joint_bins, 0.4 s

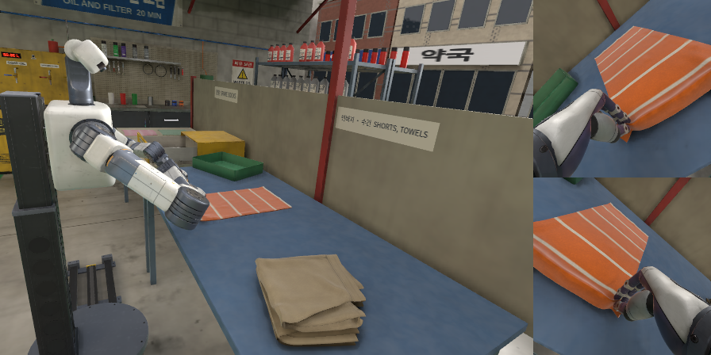R joints 56 47 -83 137 -157 87 -94, 411 -108 44, 1 6 -100, 100 5 2, 0, tips 16 37 125, 22 52 126, 5 50 125, -13 47 122, -28 49 109. L joints 42 49 -67 137 -157 85 -107, 416 126 44, 1 -7 -100, -100 9 -1, 0, tips 14 -37 125, 22 -50 126, 6 -51 125, -13 -47 122, -28 -49 109. Torso joints 661. Base. Camera 39 -1234 580, 51 81 -30, 86 -51 8

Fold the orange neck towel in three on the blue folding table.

156 126 156 133 187 145 121 0 128 128 128 128 128 128 128 128 128 128 128 128 128 128 128 160 122 151 132 184 157 125 0 128 128 128 128 128 128 128 128 128 128 128 128 128 128 128 128 128 128 128
